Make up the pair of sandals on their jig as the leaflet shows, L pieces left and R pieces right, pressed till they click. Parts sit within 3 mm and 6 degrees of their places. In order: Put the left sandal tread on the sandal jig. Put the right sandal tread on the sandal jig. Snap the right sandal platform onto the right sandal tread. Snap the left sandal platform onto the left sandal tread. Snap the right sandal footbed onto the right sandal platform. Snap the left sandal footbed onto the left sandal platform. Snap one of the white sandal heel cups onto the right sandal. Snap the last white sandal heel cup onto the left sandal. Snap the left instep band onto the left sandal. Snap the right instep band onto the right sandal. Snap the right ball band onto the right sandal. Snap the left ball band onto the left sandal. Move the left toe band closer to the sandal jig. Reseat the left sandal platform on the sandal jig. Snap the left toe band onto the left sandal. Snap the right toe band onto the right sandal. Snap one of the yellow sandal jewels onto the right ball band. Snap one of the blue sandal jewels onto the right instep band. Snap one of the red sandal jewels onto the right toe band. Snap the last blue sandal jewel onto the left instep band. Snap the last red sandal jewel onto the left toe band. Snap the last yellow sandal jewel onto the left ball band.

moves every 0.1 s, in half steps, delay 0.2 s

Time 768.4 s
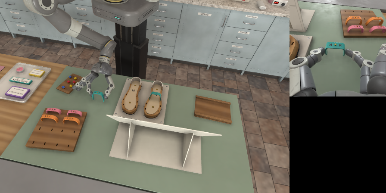C548 R450701430486557419401498516058t500451676i530621660m500532677r470620660e406589448

R500510500e502514500
R500506500
hold
hold
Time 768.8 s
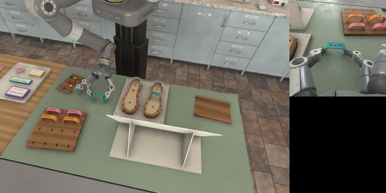C548 R450704430486556418401499515058t500451676i530621660m500532677r470620660e407591448

Rt500502500i500501499m500496499
Rt500501500m500499500
Rt500499500i500501500m500501500
Rt500498500i500501499m500502500
Rt500496500m500503500
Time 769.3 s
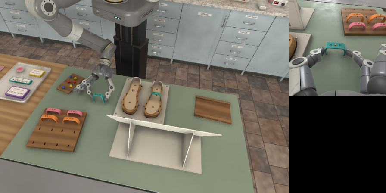C548 R450704430486556418401499515058t500450676i530620661m500532678r470620660e407591448

Rt500495500m500504500
Rt500492500i500502498m500516500r500502499
Rt500495500i500503497m500515500r500503498
Rt500499500i500503497m500512500r500503498
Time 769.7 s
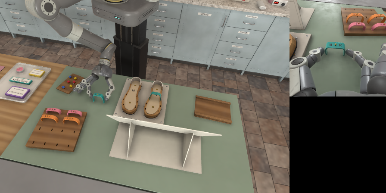C548 R450704430486556418401499515066t500447676i530621660m500536678r470621660e407591448

Rt500504500
Rt500504500
Ri500501499
hold
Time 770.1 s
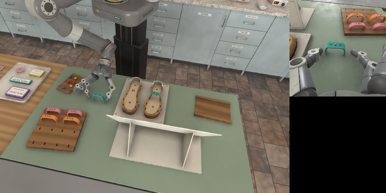C548 R450704430486556418401499515082t500444676i530624658m500549678r470624657e407591448

hold
R500496498519500498500
R499492494538500496500
R502490490540500494500
R504490491540502494500
